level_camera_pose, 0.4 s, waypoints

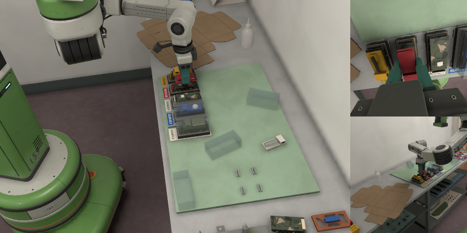R -30 856 1046, 0 100 0, 13 0 -99, 31. Base. Camera 935, -6 71 70, 100 8 0
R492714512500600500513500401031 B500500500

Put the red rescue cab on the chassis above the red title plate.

R492716511500600500513500401023
